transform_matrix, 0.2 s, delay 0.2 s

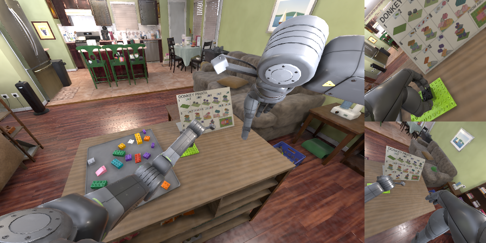R 437 6 427, 0 0 -100, 100 0 0, 96, tips 15 -12 123, 21 106 124, 4 106 125, -13 107 122, -28 104 102. L 635 255 61, 0 0 -100, -73 -68 0, 27, tips 15 -24 124, 24 -65 126, 6 -66 125, -10 -42 56, -22 -42 51. Base. Camera 74 37 661, 73 35 -59, 43 -90 0
right matrix: 0.001 1.000 -0.003 0.437 1.000 -0.001 -0.001 0.006 -0.001 -0.003 -1.000 0.427; gripper: 0.096; thumb: 0.015 -0.012 0.123; index: 0.021 0.106 0.124; middle: 0.004 0.106 0.125; ring: -0.013 0.107 0.122; little: -0.028 0.104 0.102
left matrix: 0.682 -0.732 -0.003 0.635 -0.732 -0.682 0.002 0.255 -0.003 0.001 -1.000 0.061; gripper: 0.027; thumb: 0.015 -0.024 0.124; index: 0.024 -0.065 0.126; middle: 0.006 -0.066 0.125; ring: -0.010 -0.042 0.056; little: -0.022 -0.042 0.051
base: 0.000 0.000 0.000

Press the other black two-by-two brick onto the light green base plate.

right matrix: 0.001 1.000 -0.002 0.437 1.000 -0.001 -0.002 0.007 -0.002 -0.002 -1.000 0.427
left matrix: 0.681 -0.732 -0.001 0.636 -0.732 -0.681 -0.001 0.255 0.000 0.002 -1.000 0.059; gripper: 0.012; thumb: 0.017 -0.041 0.119; index: 0.023 -0.054 0.123; middle: 0.006 -0.059 0.122; little: -0.021 -0.041 0.051
